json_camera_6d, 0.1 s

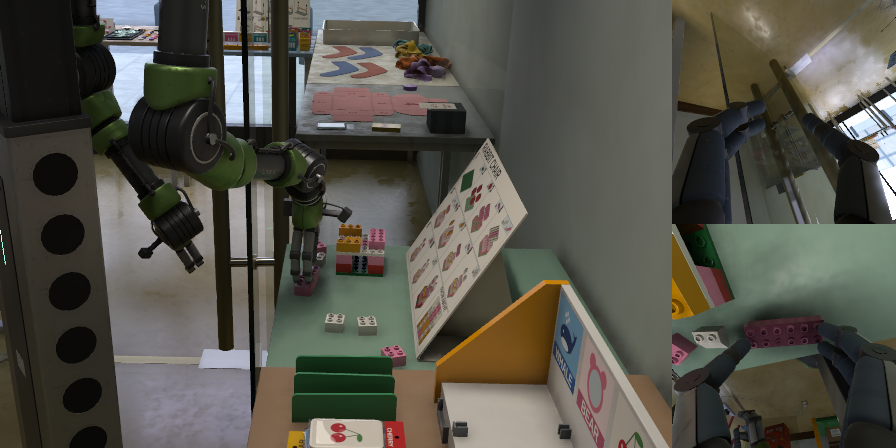R -55 80 1496, -2 93 37, -17 36 -91, 74, tips 0 -46 145, 12 45 146, -12 45 147. L -338 69 1720, 7 49 87, -66 -63 41, 41, tips 0 29 145, 12 -28 147, -12 -28 147. Base. Camera 1436, 2 -93 -37
{"right": {"position": [-0.055, 0.080, 1.496], "rotation": [0.985, 0.081, -0.154, -0.173, 0.365, -0.915], "gripper": 0.074, "thumb": [0.000, -0.046, 0.145], "index": [0.012, 0.045, 0.146], "middle": [-0.012, 0.045, 0.147]}, "left": {"position": [-0.338, 0.069, 1.720], "rotation": [-0.748, 0.600, -0.284, -0.661, -0.630, 0.408], "gripper": 0.041, "thumb": [0.000, 0.029, 0.145], "index": [0.012, -0.028, 0.147], "middle": [-0.012, -0.028, 0.147]}, "base": [0.000, 0.000, 0.000]}

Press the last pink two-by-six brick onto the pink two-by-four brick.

{"right": {"position": [-0.055, 0.084, 1.498], "rotation": [0.985, 0.081, -0.154, -0.174, 0.365, -0.915], "gripper": 0.075, "thumb": [0.000, -0.047, 0.145], "index": [0.012, 0.046, 0.146], "middle": [-0.012, 0.045, 0.146]}, "left": {"position": [-0.338, 0.069, 1.720], "rotation": [-0.748, 0.599, -0.284, -0.660, -0.631, 0.407], "gripper": 0.041, "thumb": [0.000, 0.029, 0.146], "index": [0.012, -0.029, 0.146], "middle": [-0.012, -0.029, 0.146]}, "base": [0.000, 0.000, 0.000]}
